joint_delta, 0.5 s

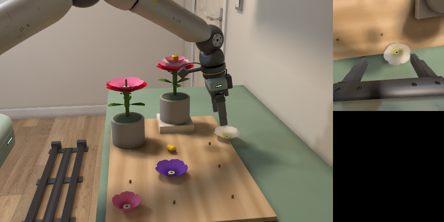R joints -10 55 9 65 -14 51 26, 721 168 883, 18 -1 -98, 6 100 0, 94. Torso joints 513. Base. Camera 455 -760 1275, 11 92 -37, 99 -12 0

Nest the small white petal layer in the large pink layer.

R477596494360501544507500 B500500500
